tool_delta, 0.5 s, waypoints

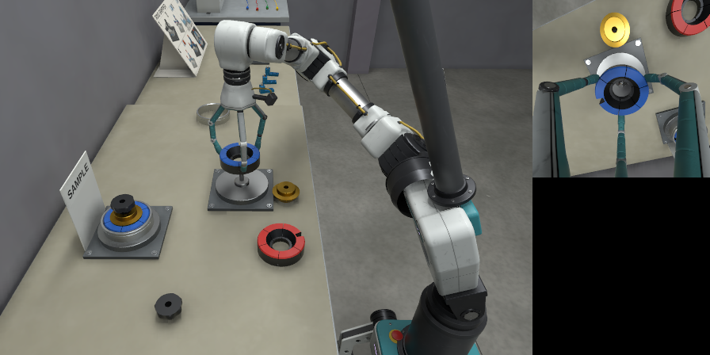R -63 574 829, 0 100 0, -76 0 -65, 96, tips 0 -52 199, 47 28 200, -49 29 199. Base. Camera 693, 0 62 79, 100 0 0

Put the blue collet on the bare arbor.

R501496516500500500485t500529496i462479493m537477493 B500500500
